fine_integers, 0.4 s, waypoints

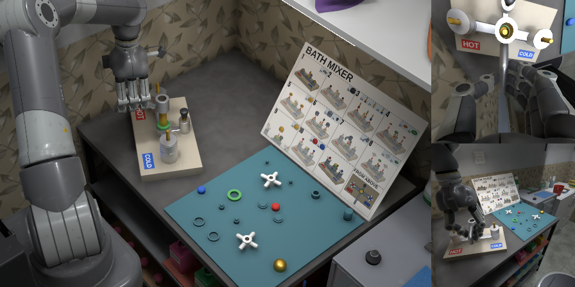R 491 434 176, -7 -3 -100, -39 -92 5, 10, tips 0 -18 175, 30 17 178, 0 15 178, -30 16 178. Base. Camera -219 -719 1343, 47 53 -71, 75 -66 0
49103,43447,17610,30383,-6128,-1038,1029,0,-1810,17515,3034,1662,17783,0,1549,17817,-3034,1571,17794,0,0,0

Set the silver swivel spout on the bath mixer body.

49037,43487,16747,30385,-6164,-989,0,0,996,16112,3034,-29,17084,0,-244,17105,-3034,-76,17143,8,0,-3
